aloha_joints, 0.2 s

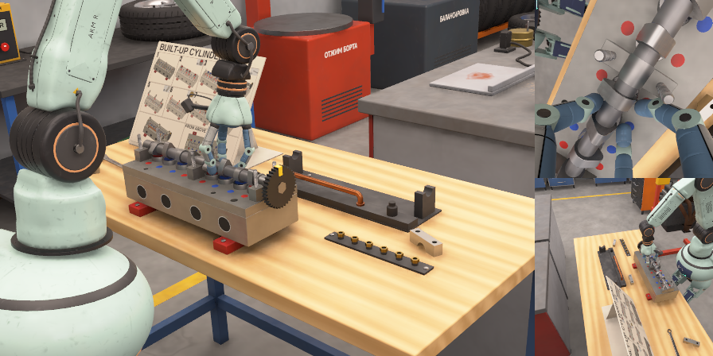R joints 14 12 122 6 49 -6, 322 -75 124, -18 8 -98, 96 -21 -19, 34, tips 0 -33 147, 17 12 147, -18 10 147. Torso joints 243. Base. Camera -794 -885 655, 78 50 -38, 51 -86 -6
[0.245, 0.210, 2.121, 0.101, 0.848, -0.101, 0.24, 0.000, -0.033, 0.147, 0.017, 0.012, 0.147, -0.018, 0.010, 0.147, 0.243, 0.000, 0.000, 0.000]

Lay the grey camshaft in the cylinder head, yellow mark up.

[0.263, 0.175, 2.081, 0.110, 0.918, -0.015, 0.20, 0.000, -0.032, 0.147, 0.014, 0.008, 0.146, -0.015, 0.008, 0.146, 0.244, 0.000, 0.000, 0.000]
